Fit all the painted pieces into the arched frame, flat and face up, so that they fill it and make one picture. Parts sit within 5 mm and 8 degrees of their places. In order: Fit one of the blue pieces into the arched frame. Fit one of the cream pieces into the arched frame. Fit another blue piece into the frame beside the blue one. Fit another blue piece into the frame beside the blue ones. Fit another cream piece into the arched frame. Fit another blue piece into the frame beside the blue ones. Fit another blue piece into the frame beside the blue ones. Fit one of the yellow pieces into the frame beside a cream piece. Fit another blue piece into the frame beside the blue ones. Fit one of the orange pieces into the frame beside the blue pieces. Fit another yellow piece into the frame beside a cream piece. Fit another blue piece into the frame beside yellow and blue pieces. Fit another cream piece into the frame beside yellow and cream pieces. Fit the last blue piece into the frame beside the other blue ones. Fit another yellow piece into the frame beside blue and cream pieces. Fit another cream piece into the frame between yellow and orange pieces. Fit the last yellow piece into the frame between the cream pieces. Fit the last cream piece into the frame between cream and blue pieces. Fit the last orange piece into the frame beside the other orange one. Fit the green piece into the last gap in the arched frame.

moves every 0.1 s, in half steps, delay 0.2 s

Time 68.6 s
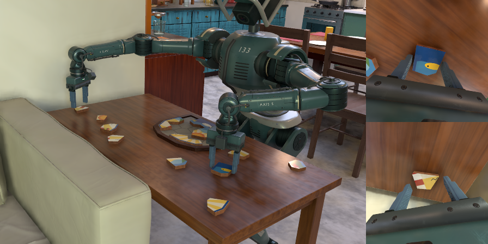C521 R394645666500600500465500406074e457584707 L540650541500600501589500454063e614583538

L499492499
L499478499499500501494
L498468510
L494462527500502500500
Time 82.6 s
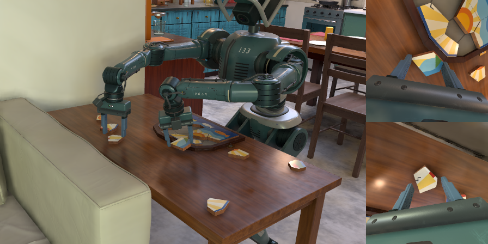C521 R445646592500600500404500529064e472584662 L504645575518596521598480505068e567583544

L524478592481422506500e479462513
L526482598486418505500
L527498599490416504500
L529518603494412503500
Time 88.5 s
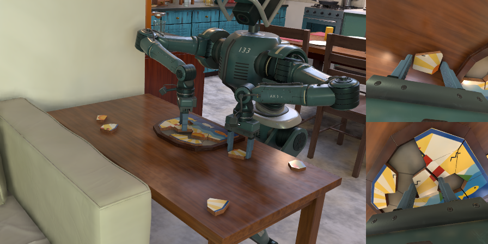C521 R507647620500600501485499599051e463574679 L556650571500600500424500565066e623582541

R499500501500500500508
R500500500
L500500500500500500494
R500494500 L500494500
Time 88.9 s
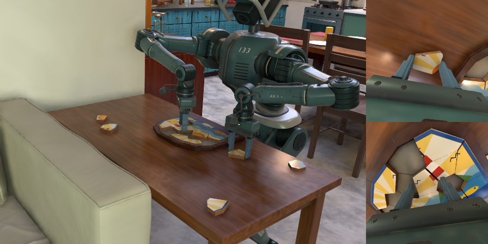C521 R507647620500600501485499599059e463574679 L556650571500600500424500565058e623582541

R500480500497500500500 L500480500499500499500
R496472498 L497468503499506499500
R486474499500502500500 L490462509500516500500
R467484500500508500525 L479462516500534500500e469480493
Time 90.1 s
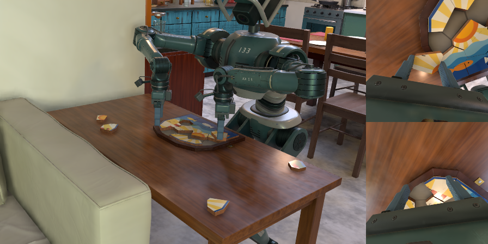C521 R481641619500600500506500600084e460573690 L537639585501600499513501599057e596574538

R422502497500518500500 L444500540501588501500
R422500497500520500500 L445500541500588500500
R422500497500520500500 L444500542500588500500
R422502497499518501500 L444500542500588500500e432496529
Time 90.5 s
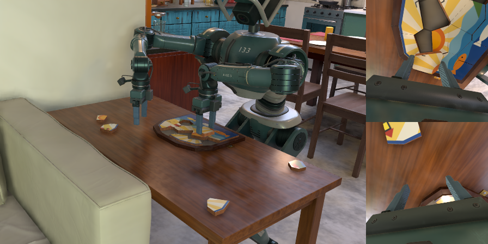C521 R463641619501600500521500598084e459574693 L524639594501600500573500568057e578573541

R425508497500518503500 L447502540501584501500
R432512496501516501500 L453506534501574501500
R446518497500512500500 L462514526500560500500
R460520498499510501500 L472518520499544501500
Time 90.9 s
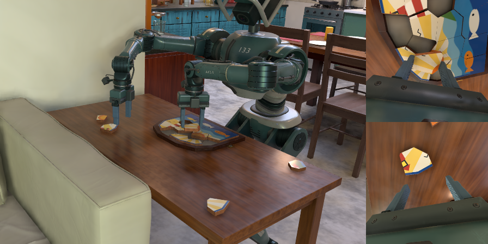C521 R446643618500600500535500594084e459576692 L512639603501600500599499510057e563573547

R477518499499506501500 L484518512501526501500
R489510499 L493512507501514501500
L497504503
hold
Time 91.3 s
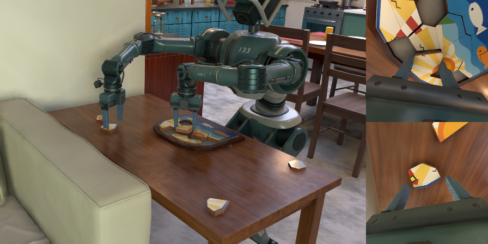C521 R439646618500600499541500591084e459579690 L507643607500600500598500481057e556576551

hold
R500506500501502501500 L500504500
R500510500503502500496 L501510501
R500514500 L501514501
R500514500 L501516501
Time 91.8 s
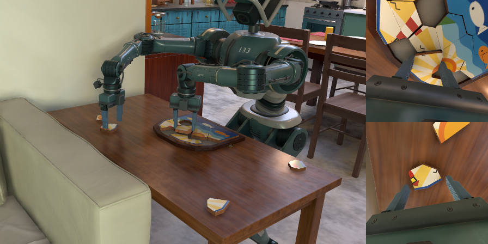C521 R438647618500600500541500591084e459579690 L507644607500600500598500480057e556577551

R500512500 L501512501
R500506500
R500502500
hold
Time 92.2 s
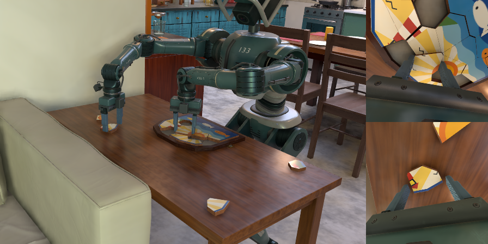C521 R438650618500600501541499591084e459581689 L507647608500600500598500480057e555578552

hold
hold
R500500500
hold
hold
R500500500500500500487 L500500500500500500510
L500500500500500500508
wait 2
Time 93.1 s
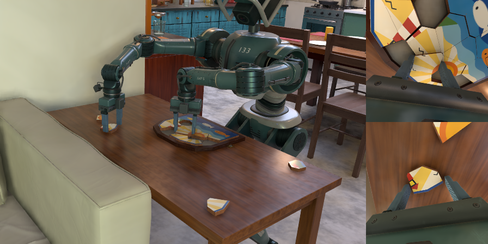C521 R438650618500600501541499591079e459581689 L507647608500600500598500480057e555578552

hold
R500500500500500500495
R500492500 L500492500
R500478500 L500480500
R504466499499494501500 L503472492501498499500
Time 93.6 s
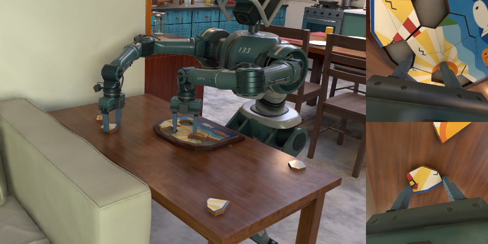C521 R438650618500600501541499591071e459581689 L507647608500600500598500480065e555578552

R510460499499482501500 L505476479500492500500e521484487
R517462498500462500500 L508486458500484500512e532484482
R530468494500438500500e501478504 L512494433500476500500
R540478494500420500500 L517498415500468500500
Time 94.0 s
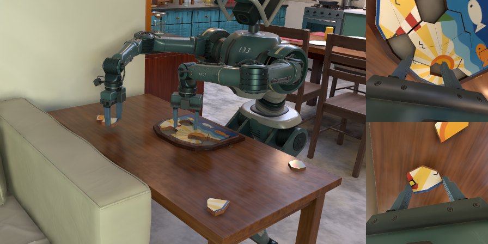C521 R440643618500600500532500595071e459578690 L508642605500600500599500484066e557576550

R543486494500412500500 L519500405500464500500
R544496492501406499500 L521502398500462500500
R544500492501406499500 L520502396500462500500
R546500491500406500500 L520500396499462499500
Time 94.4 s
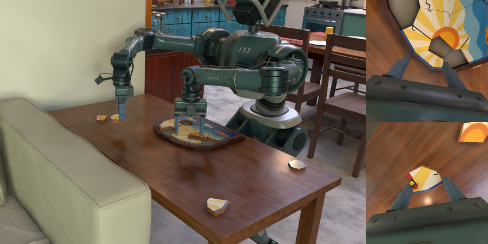C521 R448639616500600500471500596071e459575691 L512641585500600500600500509077e571575543

R544500492499406501500 L519500399499462499500e556500487
R546500494500404500500 L520500396500462500500e551496491
R547500493500404500500 L520500396500462500500
R546500491500406500500 L518500398499462499500
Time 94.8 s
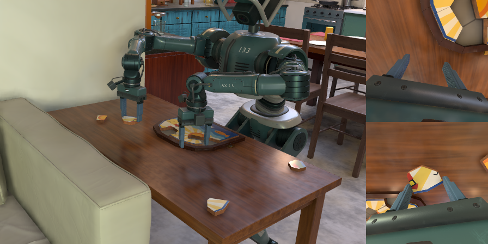C521 R458639615500600500415500552071e459575690 L516641562500600501593500538077e586576539

R544500492500408500500 L519500399499462499500
R544500492500406500500e503496489 L519500399499462501500
R544498492500404500500 L518500398499462501500
R546498494500404500500 L520500396500462500500
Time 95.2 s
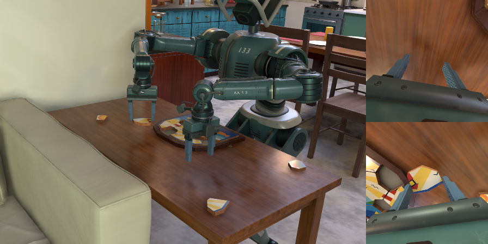C521 R469639613500600500401500483071e460576688 L521641539500600501578499563077e595577538

R546500494500406500500 L519502399500462500500
R544500492500406500500 L519502399499464499500e496498501
R544500492501406501500 L518500398499464499500e479496500
R543502494501408501500 L517500399500462500500
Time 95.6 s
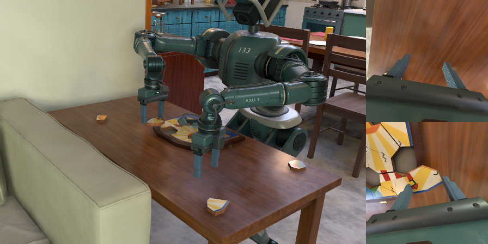C521 R479639612500600499438500421071e460576685 L526642516500600501556499583077e598579537

R543504494500412500500 L518506406500464500500
R537508493501420499500 L516510416499468499500
R530516494501436499500 L512518433497476500500
R521520497500456500500 L507522451499484501500
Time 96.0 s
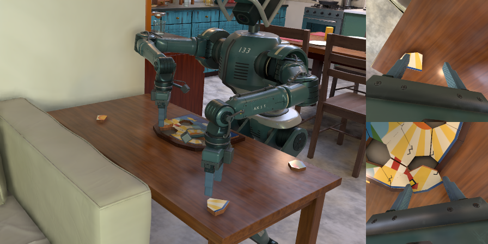C521 R488639610500600500502500400071e462577681 L530642495500600501531499595077e592579538

R513518499500474500500 L504518472500490500500
R507510499500486500500 L499510487499494499500
R501504499 L499504496
hold
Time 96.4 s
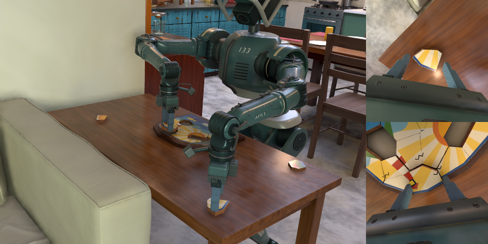C521 R492643610500600500532500405071e463579679 L532646486500600501519499598077e584583539

hold
L500500500
R500500500500500497500 L500502500
R499504501503498492500 L500506500500500503500
R497506500503498492500 L500512500500500503496
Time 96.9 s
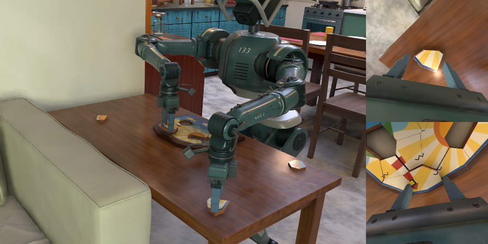C521 R493644609500600500533500406071e463580678 L532646485501600500519500598077e584583539

R499504499502500496500 L500514500
R500506500 L499512501
R501512501 L500510500
R500514500 L500506500
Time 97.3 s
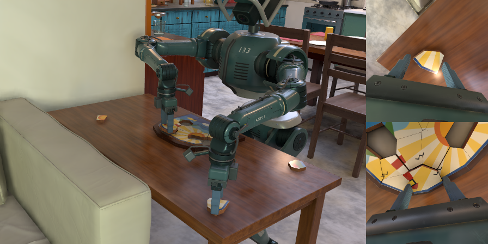C521 R492644609505600502534500406071e463581679 L532648485499600500519500598073e584584539

hold
R500502500
R500500500
hold
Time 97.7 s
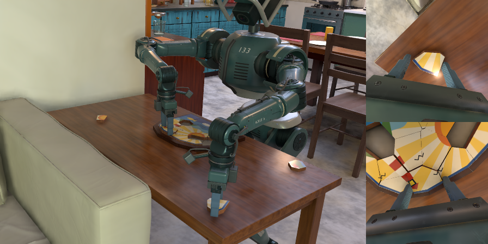C521 R492647609505600502534500406071e463583679 L532650485499600500519500598073e584585539

hold
R500500500500500500510 L500500500500500500488
R500500500500500500507
hold
hold
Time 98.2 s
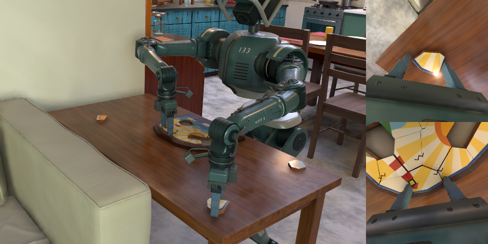C521 R492647609505600502534500406076e463583679 L532650485499600500519500598071e584585539

R500492500500500503500 L500492500
R497478500497500508500 L500478500500500500494
R491472502497502508500 L501466510
R480476507498504504500e496478514 L501460528500502500500e530472492
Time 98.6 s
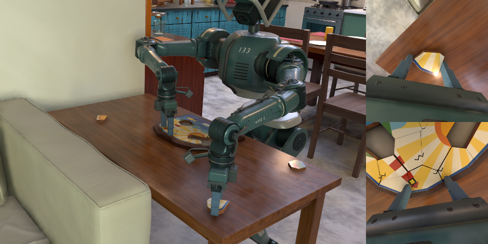C521 R492646609504600502534500406078e463582678 L532649485499600500519500598065e584585539

R462484518499506501492 L500462554499506499500e547468493
R443494530500510500500 L498468585500510500500
R429500535500512500500 L497478607500514500500
R417500540500514500500 L498490623501516499500
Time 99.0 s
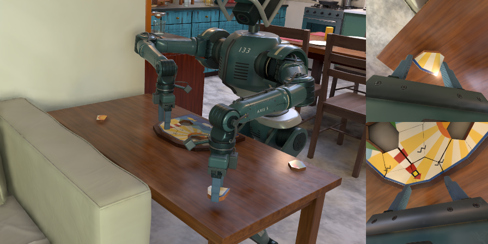C521 R487641611500600500531500405073e461578682 L532641492500600499521501598065e591579538

R410500543500516500500 L497498634501516499500
R407500546500516500500 L495498641501516501500e528494501
R408500545501516501500 L497498640501516501500e513488502
R407500546501518501500 L498500642501516499500
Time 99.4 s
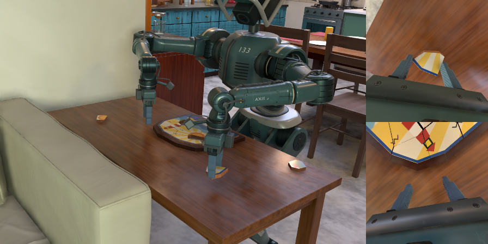C521 R469641620500600500520500402070e458578694 L531639518500600499532501595065e604578537

R407500546500516500500 L497502640501516499500
R407500546500516500500 L495500641503518500500
R410502543500516500500 L496500639503518500500
R411506542500516500500 L496504633501516499500
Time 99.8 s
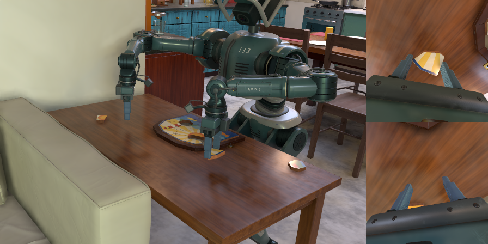C521 R449641630500600500508500400070e457579705 L530639549500600499543501590065e604576538

R422512538500514500500 L496508622501514499500e433492504
R436518531501512501500 L496516600503512500500e434494508
R454518520501508501500 L496520571501508501500
R471518513501506501500 L498518545500506500500
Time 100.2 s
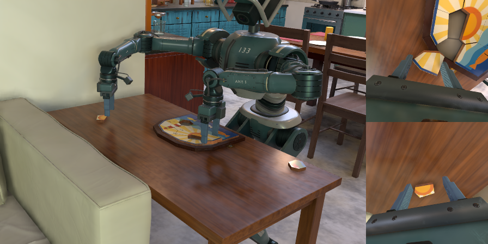C521 R430643639501600500496500400070e457581709 L529639578500600499554500584065e592575538

R485514508 L499512525
R494506503 L499506511
hold
hold
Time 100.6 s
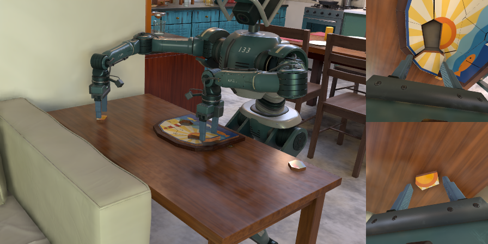C521 R422646643500600501491501400070e457582709 L529643589500600499558501582065e584575539

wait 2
R500504500497500500500 L499504499
R500510500497500500496 L499510499
R501514501 L500516500
R501516501 L500518500
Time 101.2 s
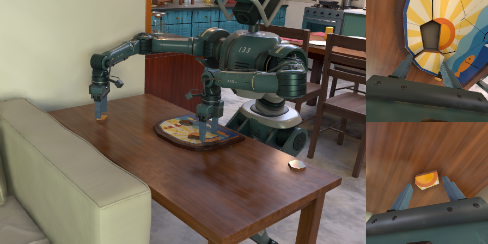C521 R422647642500600500492500400070e457583709 L529644589500600500558500582065e583576539

R500514500 L503512500
R500510500 L501504499
R500504500
hold
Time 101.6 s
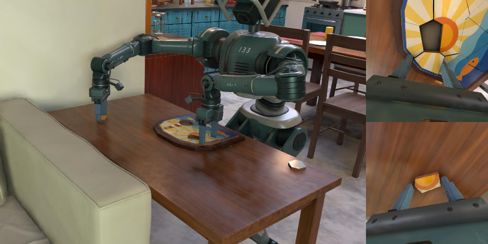C521 R422650643500600500492500400066e457584710 L529647589500600500558500582065e583577539

hold
R500500500500500500488 L500500500500500500510
L500500500500500500507
hold
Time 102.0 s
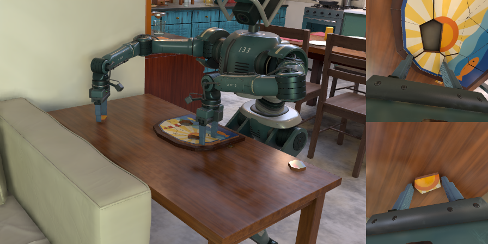C521 R422651643500600500492500400064e457584709 L529647589500600500558500582065e583577539

R500500500500500500494
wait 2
R500492500 L500492500
R500478500 L500478500501500501500
R509464495500498500500 L505472493501502501500
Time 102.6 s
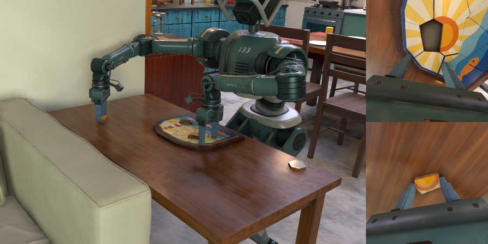C521 R422650643500600500492500400056e457584710 L529647589500600500558500582072e583577539

R526460487501492499500 L511478482500506500500
R552462474501480499500 L522486467500514500490
R584468459500468500500e500478492 L535494449500522500500
R609476448500462500500e501478480 L550500439500528500500
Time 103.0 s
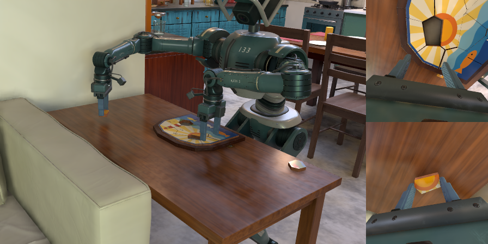C521 R426643641500600500496500400056e457582710 L530642586499600500560500580072e587575539

R621488443500458500500 L561502437499532499500
R626496440500454500500 L573500437499534499500
R626498437500454500500 L580500442499534499500
R629500437501454499500 L589500447497534500500
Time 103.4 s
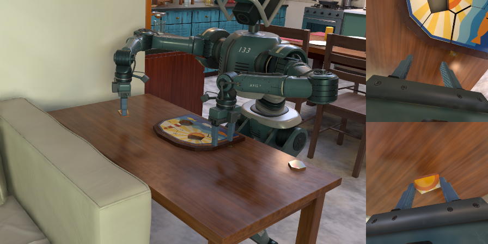C521 R451639629500600500527500404056e457578706 L542641573500600501577500564062e606577538

R629500437501454499500 L597500453497534500500
R626500440499454499500 L604500460499534499500
R628500439499454499500e529496412 L614500465499534499500
R625500439500454500500e539494406 L621502470499532499500e628540606
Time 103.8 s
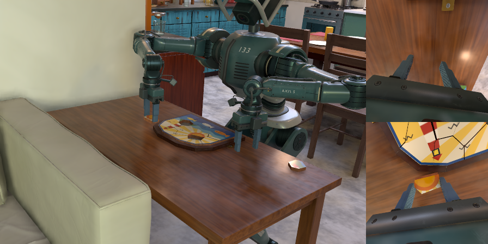C521 R479639615500600501559501419056e459577690 L563641562499600500590500543062e633582545

R621502440500456500500e546498405 L623508475499532499500e614542621
R606510448499462499500 L611514483500528497500e589532617
R584516459499470499500 L594518491500522497500
R558518472500478500500 L568518495499516499500
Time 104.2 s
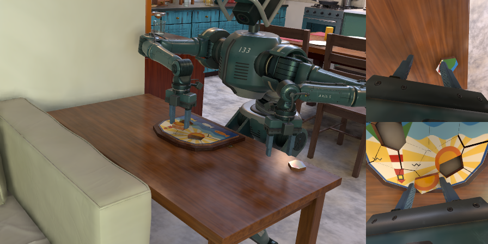C521 R507639602500600501583500443056e467577670 L589643556499600500598501520062e661590567

R536516483500486500500 L543516497499510499500
R517512492 L520512498500506500500
R503506497500498500500
L501500499
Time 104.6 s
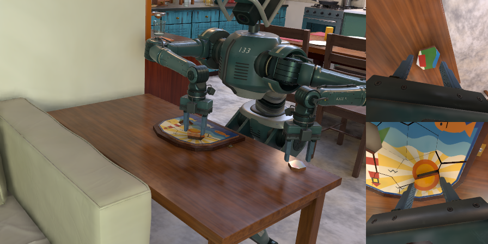C521 R518643597500600500590500456056e475579659 L602646555500600500600500509062e671592585

R500500500
hold
R500502500 L499502501
R501508501 L497506503500498497500
R501514501 L497512503500498497496
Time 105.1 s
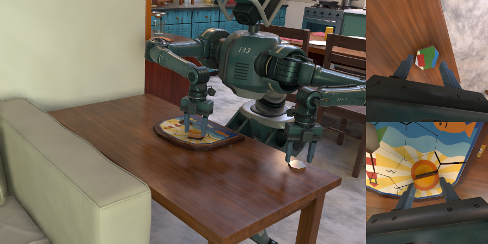C521 R518643597500600500590500457056e475580658 L603647555499600500600501508062e672592586

R500518500 L499514501
R501514499 L500512500
R501508499 L500510500e499508501
Le499510501
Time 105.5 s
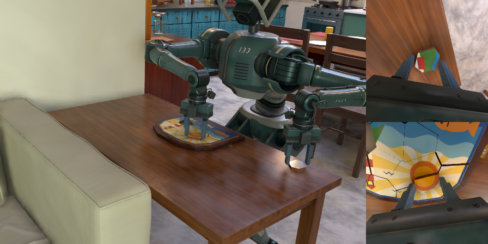C521 R518646597500600500590500457056e475581658 L602649555501600500600499509058e671591585

L500502500
hold
hold
R500500500500500500510 L500500500500498500487
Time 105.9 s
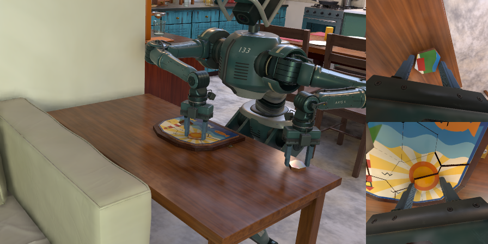C521 R519647597500600500590500457056e475582658 L602650555501600500600499509058e671592585

R500500500500500500508
hold
hold
R500498500 L500498500
R500486500 L500486500501502501495
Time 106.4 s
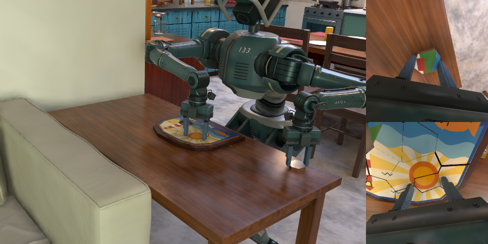C521 R519647597500600500590500457064e475582658 L602650555501600500599499510049e671592585

R499474501 L496472501500500503500
R493472501 L477464502
R483478499499500499515 L455460503500498500500
R467490500 L419464506500496500500
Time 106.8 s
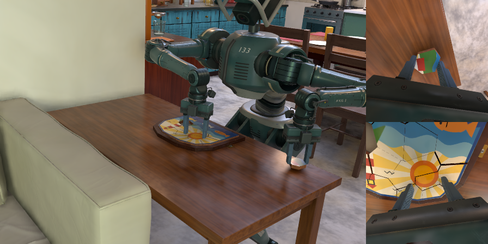C521 R519644597500600500590500457064e475580658 L602647555499600500600500510049e671592585

R455498500500500500500 L389472511500494500500
R448500499 L370484517501494501500
R443498500 L367492523501494501500
R442488501 L371498530501492501500
